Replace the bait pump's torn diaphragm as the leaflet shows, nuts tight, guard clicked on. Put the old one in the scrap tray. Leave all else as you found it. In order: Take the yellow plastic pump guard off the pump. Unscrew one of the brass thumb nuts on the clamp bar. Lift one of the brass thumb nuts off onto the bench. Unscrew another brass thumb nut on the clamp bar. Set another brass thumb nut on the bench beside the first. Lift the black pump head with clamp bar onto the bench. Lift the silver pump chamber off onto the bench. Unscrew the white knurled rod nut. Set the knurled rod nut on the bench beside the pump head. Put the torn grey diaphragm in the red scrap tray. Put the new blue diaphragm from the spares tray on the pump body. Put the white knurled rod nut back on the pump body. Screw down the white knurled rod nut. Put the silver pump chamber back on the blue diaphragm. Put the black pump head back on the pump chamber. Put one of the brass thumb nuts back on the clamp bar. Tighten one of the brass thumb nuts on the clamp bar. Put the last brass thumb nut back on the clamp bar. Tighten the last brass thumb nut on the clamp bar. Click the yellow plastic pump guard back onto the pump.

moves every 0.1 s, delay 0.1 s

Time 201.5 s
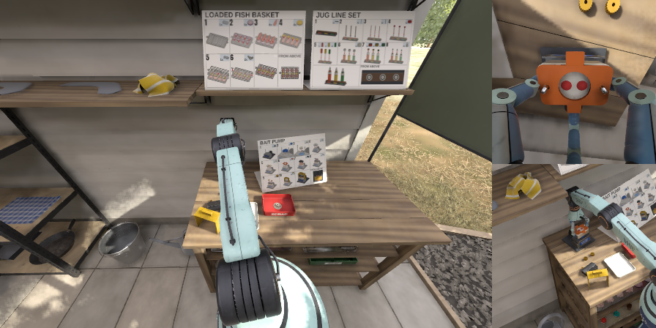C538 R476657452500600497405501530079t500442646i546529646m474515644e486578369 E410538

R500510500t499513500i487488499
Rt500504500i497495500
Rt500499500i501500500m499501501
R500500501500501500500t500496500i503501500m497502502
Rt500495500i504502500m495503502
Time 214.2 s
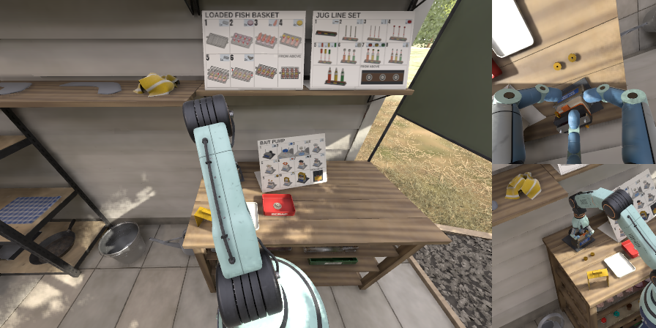C538 R468643421500600501438500579033t500473633i521512633m480512632e479541344 E410538

R494518480500513500500t500494502i498499499m502499499
R496523486500513500500t500502500i500500499m500499500
R499527492499513500500i500501500
R500529497499513500500i501500501
R499529499500513500500m500501500
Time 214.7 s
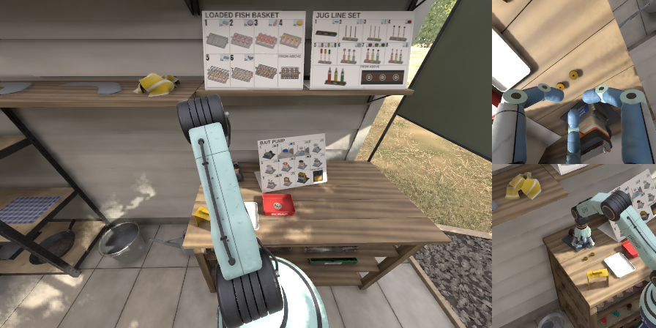C538 R466655413500600500459500591030t500476633i519511632m481511632e476540342 E410538

R499529499500513500500
R500528499500513500500
R501524499501511500500
R500519499501509500500i500500499
R500511500
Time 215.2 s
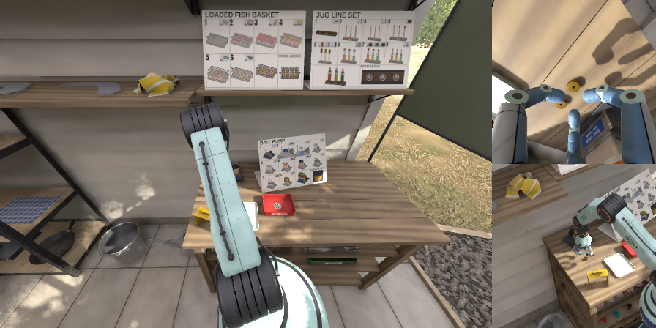C538 R466670412500600500481500598029t500477633i520511633m481512632e475547348 E410538

hold
R500500500500500500500
hold
R500501500
R500507500
R500514500
R500517500
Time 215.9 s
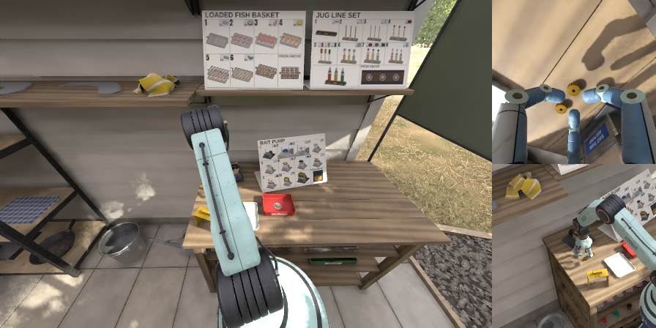C538 R466673412500600500484500599029t500477633i520511632m481512632e474549350 E410538

R500517500
R500515500
R500512499
R500507500
R500503500
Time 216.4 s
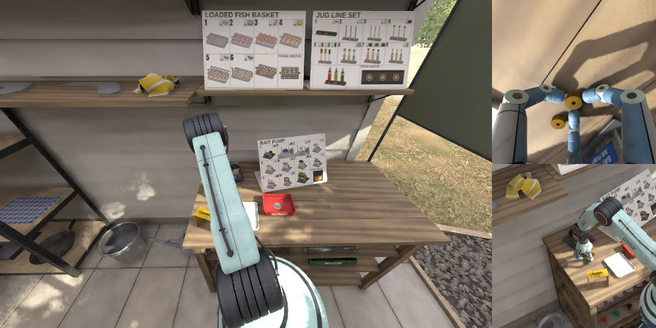C538 R466681412501600500484500599029t500477633i520511632m481512632e473554353 E410538

hold
Rt500505500i496498500m504497500
hold
hold
Rt500499500i496498500
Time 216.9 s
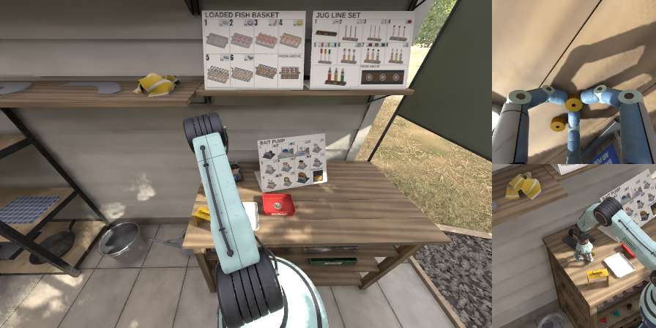C538 R466682412500600500484500599022t500481632i517509632m483510632e473554354 E410538

Ri500501500m500499500
Rt500501499i498499499m503498499
Rt500504498i495498497m506497497
Rt500505498i493496496m507496496
hold
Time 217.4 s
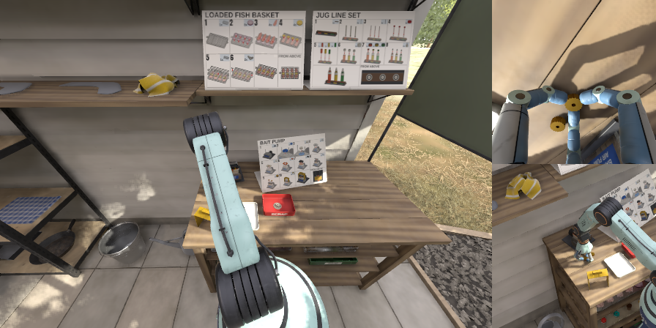C538 R466682412501600500484500599020t500481632i516509632m485509632e473554354 E410538

Rt500504498
Rt500503498i496498497m505497497
Rt500502499i497499498m504498498
hold
R500498500
R500489500
R500477500
R500463500
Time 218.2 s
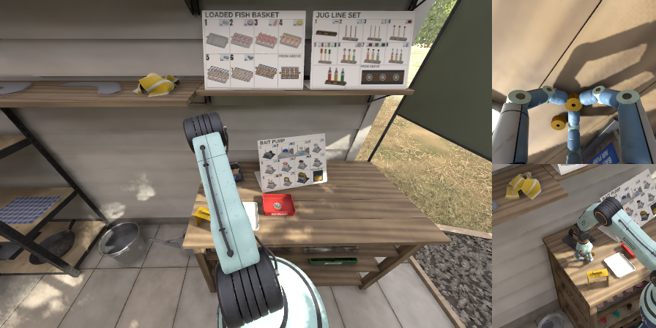C538 R466680412500600500484500599020t500481632i516509632m485509632e473553353 E410538

R501454501500498500500
R504457506499487500500
R507465512499475500500t500503498i495498497m505497497
R510474518500463500500t500504498i494497497m506496496
R512479522500455500500
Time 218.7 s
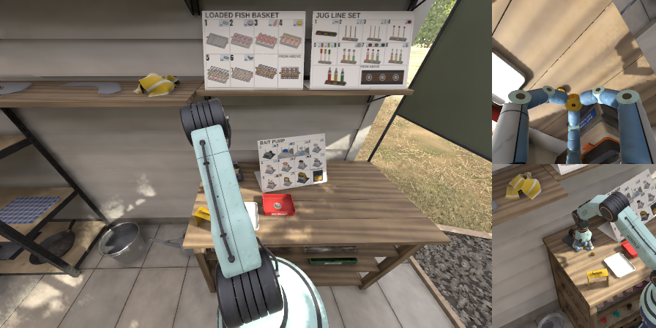C538 R468659415500600500466500594020t500481632i516509632m485509632e477543346 E410538

R513481524500452500500
R513483524500452500500
R514485524500452500500
R514486525500451500500
R515490527500452500500
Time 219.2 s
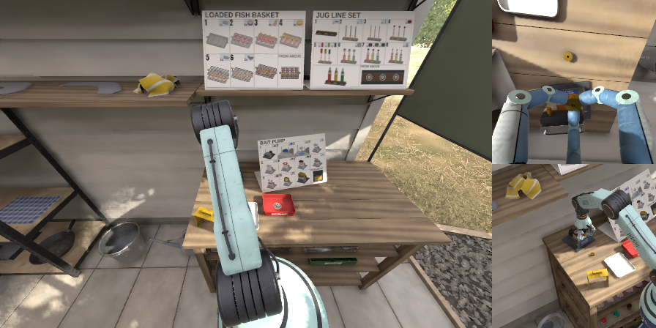C538 R475649427500600500406500533019t500481632i515509631m485509632e482546350 E410538

R516493528500453500500
R516495528500453500500
R515496526501453500500
R513497522501460500500
R510498518501469500500
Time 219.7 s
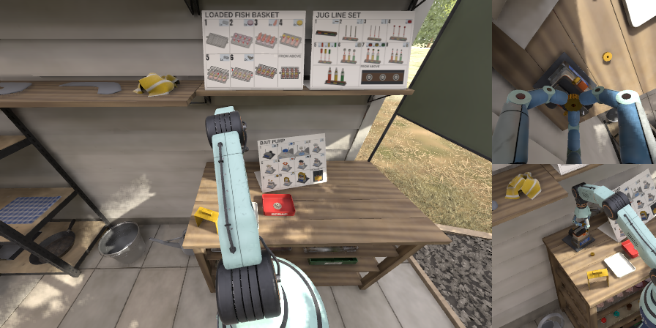C538 R483645442500600500416500446019t500481632i515509631m485508632e487556359 E410538

R505499510500482500500
R501500503
Rt500503498i496498498m505498497
Rt500502499i497499499m504498498
R500501500
